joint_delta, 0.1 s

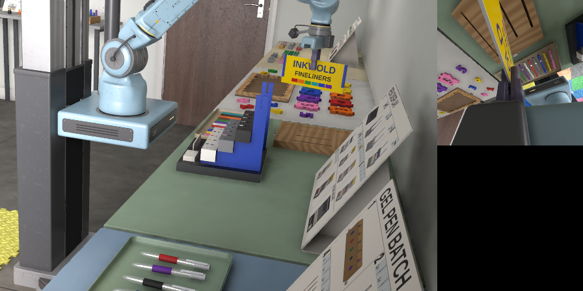R joints 10 37 29 77 -44 84 17, 634 65 237, 0 -3 -100, -34 -94 3, 2. Torso joints 471. Base. Camera 667 -1573 494, -17 93 -31, 97 21 9

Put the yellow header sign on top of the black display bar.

R552453485532530503547499 B500500500
